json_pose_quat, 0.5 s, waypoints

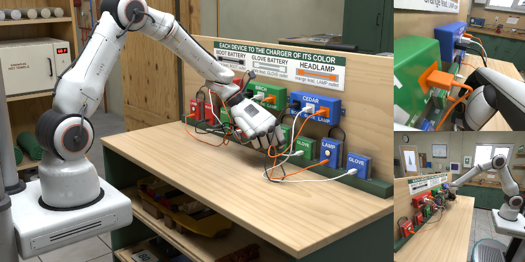R 732 -68 54, 45 6 -89, -4 -100 -8, 4, tips 24 48 155, 25 85 157, 9 62 105, -14 57 94, -31 55 85. Base. Camera -312 -1111 570, 55 78 -30, 81 -58 -2
{"arm": {"position": [0.732, -0.068, 0.054], "rotation": [0.036, -0.972, 0.031, -0.228], "gripper": 0.004, "thumb": [0.024, 0.048, 0.155], "index": [0.025, 0.085, 0.157], "middle": [0.009, 0.062, 0.105], "ring": [-0.014, 0.057, 0.094], "little": [-0.031, 0.055, 0.085]}, "base": [0.000, 0.000, 0.000]}

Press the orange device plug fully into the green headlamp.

{"arm": {"position": [0.735, -0.068, 0.044], "rotation": [0.036, -0.972, 0.031, -0.229], "thumb": [0.025, 0.048, 0.155], "index": [0.026, 0.086, 0.157], "little": [-0.030, 0.056, 0.085]}}
